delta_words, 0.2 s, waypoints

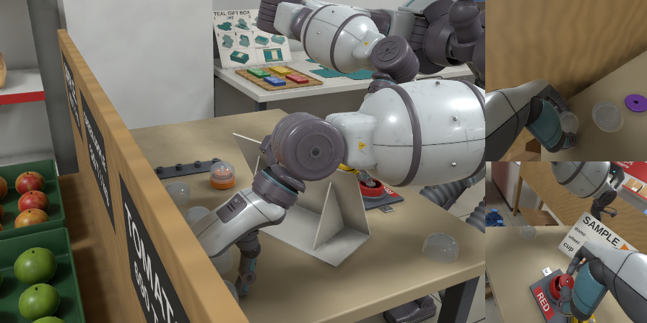R 272 428 842, -2 100 -3, -58 -3 -82, 16, tips 25 33 133, 26 82 136, 9 56 78. L -29 454 518, 0 100 0, 91 0 42, 48, tips 22 -24 153, 30 -92 155, 5 -92 154. Base. Camera 477, 1 43 90, 100 -1 0

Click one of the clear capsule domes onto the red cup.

R down 2 close 16t501512495i502486494m500500500 L right 0 close 16t501478495i500514497m501507498 B500500500
